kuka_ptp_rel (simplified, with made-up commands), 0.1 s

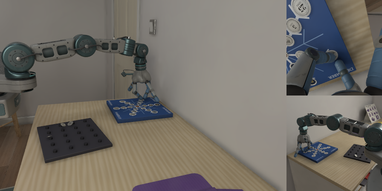R joints 26 -31 73 29 -3 72 -7, 782 -9 37, 11 3 -99, 96 27 11, 7, tips 0 -10 154, 124 0 138, 0 16 157, -124 0 138. Torso joints 547. Base. Camera 321 -1077 403, 38 88 -29, 92 -39 3

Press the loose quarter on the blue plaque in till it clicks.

GRIP(16.0)
SET_thumb({thumb_x 0.0, thumb_y -1.0, thumb_z 1.0})
